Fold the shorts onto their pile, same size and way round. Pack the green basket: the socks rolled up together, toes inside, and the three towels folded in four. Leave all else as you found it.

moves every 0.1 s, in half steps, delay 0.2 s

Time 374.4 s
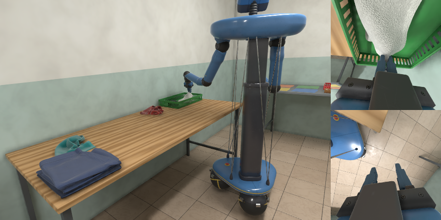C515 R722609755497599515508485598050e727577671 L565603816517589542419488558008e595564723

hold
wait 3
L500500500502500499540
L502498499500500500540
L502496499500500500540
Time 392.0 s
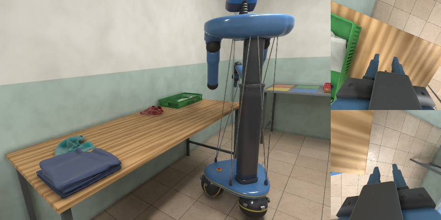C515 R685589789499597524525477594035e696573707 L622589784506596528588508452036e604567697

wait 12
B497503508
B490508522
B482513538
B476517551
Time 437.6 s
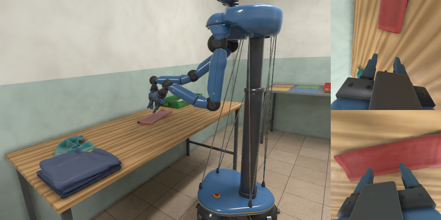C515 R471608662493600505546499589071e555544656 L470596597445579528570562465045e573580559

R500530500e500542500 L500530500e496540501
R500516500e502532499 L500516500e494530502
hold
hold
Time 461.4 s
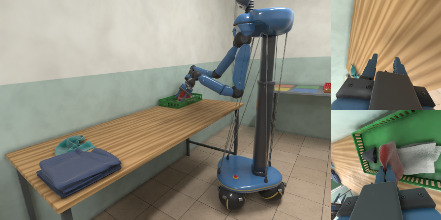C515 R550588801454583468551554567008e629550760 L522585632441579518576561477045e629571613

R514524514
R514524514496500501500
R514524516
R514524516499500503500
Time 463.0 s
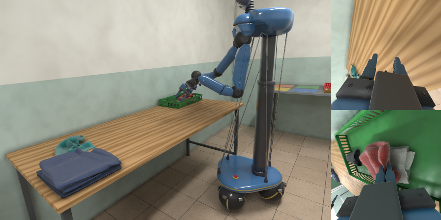C515 R563610815449578465547560564008e634545769 L522585632441579518576561477045e629571613

R514518514498500501500
R512514510498500501500
R508510505
R505506502499500503500
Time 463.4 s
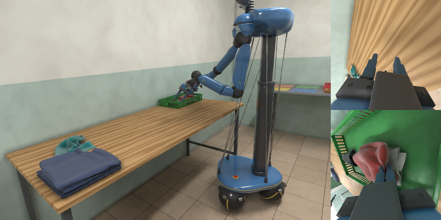C515 R566615817448577464547562564008e633541774 L522585632441579518576561477045e629571613

R503502503
hold
hold
hold
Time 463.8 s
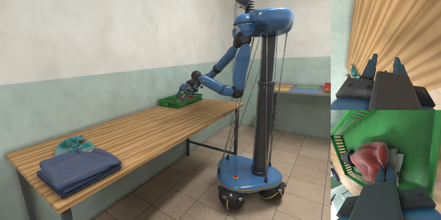C515 R567616819447576463546562563008e633538777 L522585632441579518576561477045e629571613

hold
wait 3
R508500504503500501500
R514502510503502503510
R512500510503502503500
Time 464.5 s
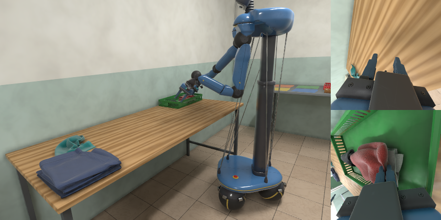C515 R567616819447577464546562564008e634539776 L522585632441579518576561477045e629571613

R507498506503500501522
R501496497
R497490493
R504482500
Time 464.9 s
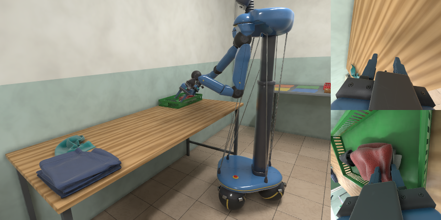C515 R569616820446577466546561565030e635542775 L522585632441579518576561477045e629571613

R516476509
R525468516
R527466516
R520464508502500499500
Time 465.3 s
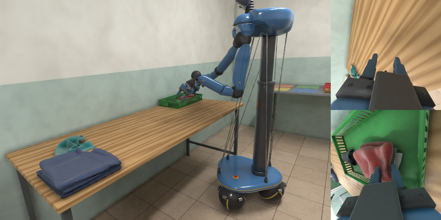C515 R572611822446577466546561565030e638544773 L521585632441579518576561477045e629571613

R508464499503500497503
R504464494506502493500
R501462491512502491504
R500462487515502488500
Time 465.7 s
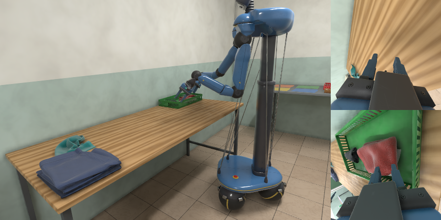C515 R575603823448579469548558566033e640548769 L522585632441579518576561477045e629571613

R498462488514502486500
R496466489514502486500
R494470489515502488503
R492472490513502489500
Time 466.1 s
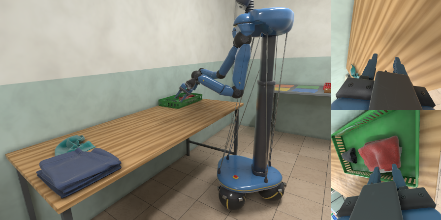C515 R575596820454586478553547571034e640552764 L522585632441579518576561477045e629571613

R489472487511500489500
R488474485512500491500
R487474481512502491504
R484474480510502492500
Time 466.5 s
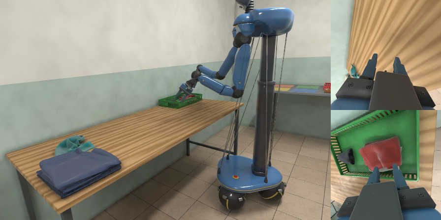C515 R572589817462592488558533574037e637554759 L522585632441579518576561477045e629571613

R482476479510502492500
R478478476512502491500
R478478474512502491503
R477480472510500492500
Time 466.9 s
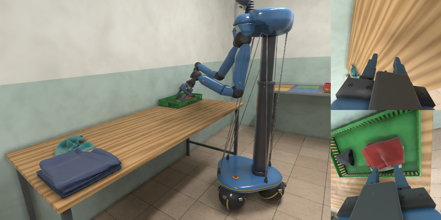C515 R569584813467594496561524576041e635555757 L522585632441579518576561477045e629571613

R477482472511500494500
R480484475509502495500
R483488478507502495500
R486492486506500498500
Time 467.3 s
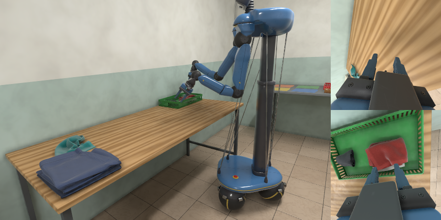C515 R563580807473596505563514576044e631555752 L522585632441579518576561477045e629571613

R492496490504500499500
hold
R499500498
hold
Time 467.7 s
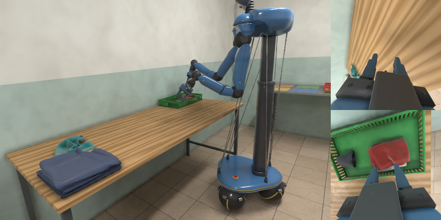C515 R561579804475596508563510577044e629555750 L522585632441579518576561477045e629571613

hold
R500504496501498497500
R499512492503496497500
R500522487502492495500
R497526482504490494500
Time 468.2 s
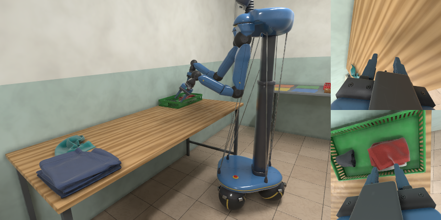C515 R561579804476597508563509577044e629556750 L522585632441579518576561477045e629571613

R498532477506488493500
R499536475507488491500
R498538473507486489500
R497538475507486491500
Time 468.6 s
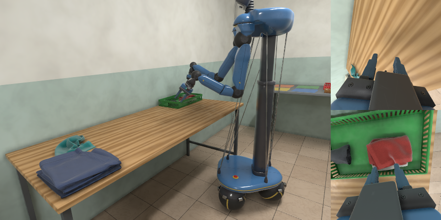C515 R561587799481598511556502583044e630558745 L522585632441579518576561477045e629571613

R497540474507486491500
R498540473507486491500
R499538475505486492500
R497536475505486492500
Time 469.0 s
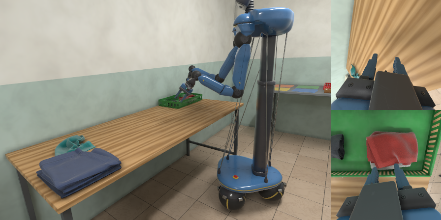C515 R560595793486598514547494588044e631560741 L522585632441579518576561477045e629571613

R498532477505488492500
R499526481504490492500
R500518487502494495500
R499510492503496497500
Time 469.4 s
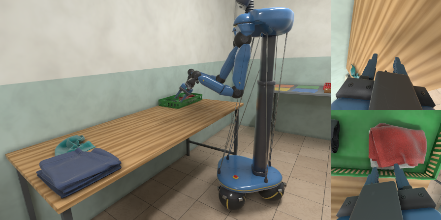C515 R560603788492598517537487592044e632561737 L522585632441579518576561477045e629571613

R499504496502498499500
R500502500
hold
hold
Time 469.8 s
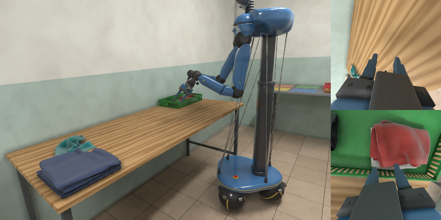C515 R560605787492598518535486593044e632562736 L522585632441579518576561477045e629571613

R500502500499502498500
R500506500499504496500
R502510499497504493500
R502514499498506490500
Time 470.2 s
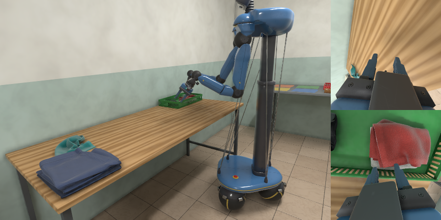C515 R560606787494598517536486592044e631561736 L522585632441579518576561477045e629571613

R502520499498506490500
R500522500497506491500
R502522499497506493500
R502522499497504493500
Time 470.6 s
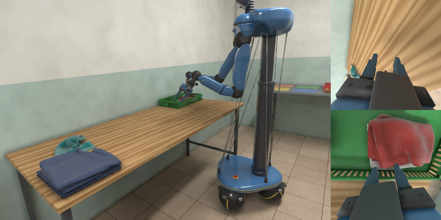C515 R560610787502599516539485591044e628559738 L522585632441579518576561477045e629571613

R501522497
R499520498499502498500
R500522500
R500522500
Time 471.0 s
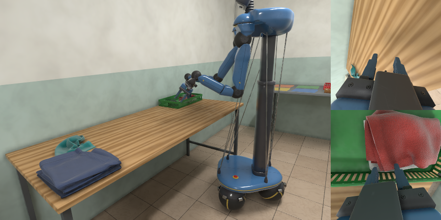C515 R560615787506599514541484590044e626558738 L522585632441579518576561477045e629571613

R500520500
R500514500
R500510500500500500497
R500506500
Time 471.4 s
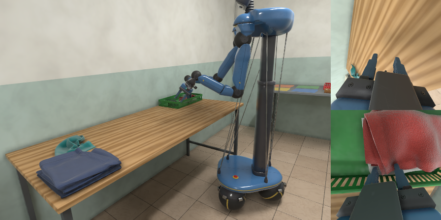C515 R560619787507599514541484590044e626558739 L522585632441579518576561477045e629571613

hold
hold
hold
hold
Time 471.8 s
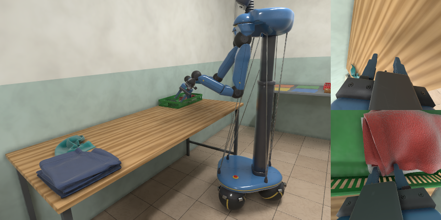C515 R560620787507599514541484590041e625558739 L522585632441579518576561477045e629571613

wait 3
R503500501496500501495
R503500503491500505490
R502500506491500505500
R503500507493500503490
R503498507
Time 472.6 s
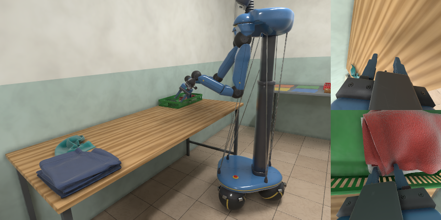C515 R560620787504599510541489590041e626558740 L522585632441579518576561477045e629571613

R502498506498500501490
R502500506500500500490
R503500507500500500490
R505500507500500500490
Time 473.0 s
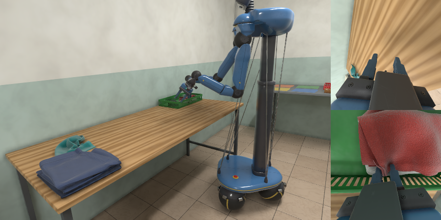C515 R561620789503600508541491591021e626557741 L522585632441579518576561477045e629571613

R504500505500500500496
R502500506
R502498506
hold
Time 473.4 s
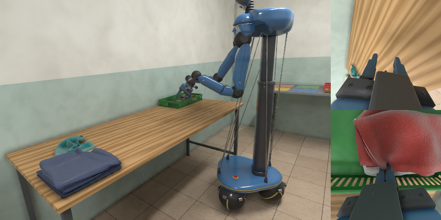C515 R562620790504600508541491591007e626557742 L522585632441579518576561477045e629571613

R500498500
R500496500
hold
hold
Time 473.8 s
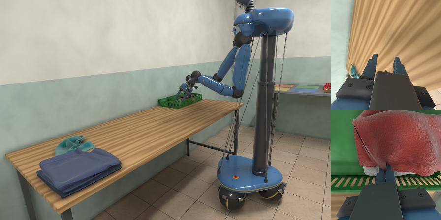C515 R562619790504600508541491591007e626557742 L522585632441579518576561477045e629571613

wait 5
R500496500502500499500
R497492499504502499500
R495488498506504498500
R493484498507504497500
